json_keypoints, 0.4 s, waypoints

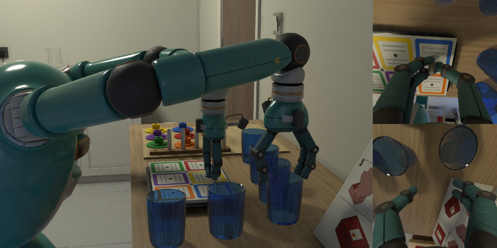R 586 -388 139, -1 3 -100, 97 25 0, 70, tips 0 -44 145, 12 43 146, -12 43 146. L 485 -190 78, 1 1 -100, 0 -100 -1, 0, tips 0 8 144, 12 -9 145, -12 -3 144. Base. Camera 294 -1209 436, 12 97 -22, 99 -13 -1
{"right": {"points": [586.7, -391.3, 259.0, 542.3, -399.5, 139.0, 629.3, -376.7, 139.0], "thumb": [0.0, -44.2, 145.0], "index": [11.5, 43.0, 146.2], "middle": [-11.5, 42.6, 146.4]}, "left": {"points": [483.5, -192.1, 197.7, 484.6, -200.4, 77.6, 484.5, -180.4, 77.9], "thumb": [0.0, 8.4, 144.2], "index": [11.5, -9.3, 145.4], "middle": [-11.5, -2.5, 144.3]}, "base": [0.0, 0.0, 0.000]}

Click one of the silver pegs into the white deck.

{"right": {"points": [587.3, -391.6, 258.5, 542.8, -399.7, 138.6, 629.8, -376.9, 138.5], "thumb": [0.0, -43.9, 145.0], "index": [11.5, 43.4, 146.2], "middle": [-11.5, 43.1, 147.1]}, "left": {"points": [483.0, -191.7, 189.7, 483.5, -203.9, 69.4, 483.4, -175.4, 69.9], "thumb": [0.0, 15.0, 144.7], "index": [11.5, -14.8, 145.8], "middle": [-11.5, -14.1, 145.5]}}
